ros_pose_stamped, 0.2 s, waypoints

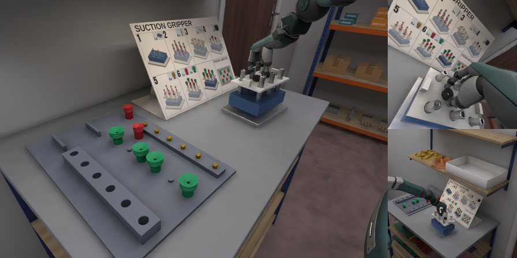R 558 -135 136, 0 0 -100, 96 -29 0, 5, tips 3 32 125, 27 59 126, 7 45 69. Base. Camera 224 507 365, 57 -62 -54, -71 -70 5
pose: {position: {x: 0.5584, y: -0.1348, z: 0.1356}, orientation: {x: 0.802, y: 0.597, z: 0.000, w: 0.000}}
gripper: {position: 0.0049}
thumb: {thumb_x: 0.0034, thumb_y: 0.0322, thumb_z: 0.1246}
index: {index_x: 0.0266, index_y: 0.0593, index_z: 0.1257}
middle: {middle_x: 0.0067, middle_y: 0.0449, middle_z: 0.0691}
base: {forward: 0.0000, left: 0.0000, turn_left: 0.000}

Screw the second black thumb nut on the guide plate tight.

pose: {position: {x: 0.5579, y: -0.1347, z: 0.1355}, orientation: {x: 0.802, y: 0.597, z: -0.001, w: 0.000}}
gripper: {position: 0.0000}
thumb: {thumb_x: 0.0184, thumb_y: 0.0448, thumb_z: 0.1200}
index: {index_x: 0.0203, index_y: 0.0456, index_z: 0.1198}
middle: {middle_x: 0.0067, middle_y: 0.0449, middle_z: 0.0688}
